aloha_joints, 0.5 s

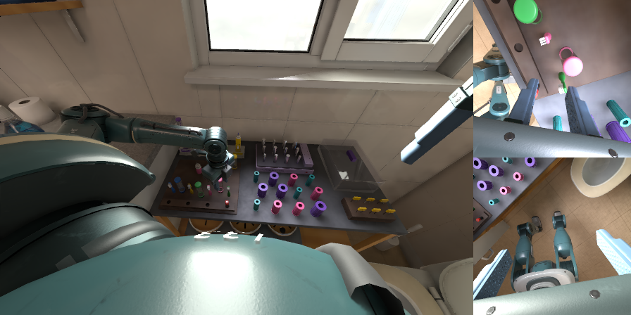R joints 133 39 -95 113 -50 98 -105, 328 -129 467, 0 0 -100, 0 -100 0, 110. L joints 59 66 -82 122 68 -79 142, 349 268 109, 0 1 -100, 100 -9 0, 36. Torso joints 444. Base. Head 32 47. Camera 97 42 604, 58 36 -73, 53 -85 0
[1.034, 1.154, -1.439, 2.135, 1.186, -1.386, 2.481, 0.33, 2.322, 0.686, -1.655, 1.969, -0.881, 1.708, -1.835, 1.00, 0.444, 0.000, 0.000, 0.000, 0.558, 0.816]

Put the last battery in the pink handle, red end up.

[0.990, 1.059, -1.481, 2.205, 1.089, -1.408, 2.533, 0.33, 2.322, 0.687, -1.655, 1.969, -0.881, 1.708, -1.836, 1.00, 0.444, 0.000, 0.000, 0.000, 0.557, 0.816]
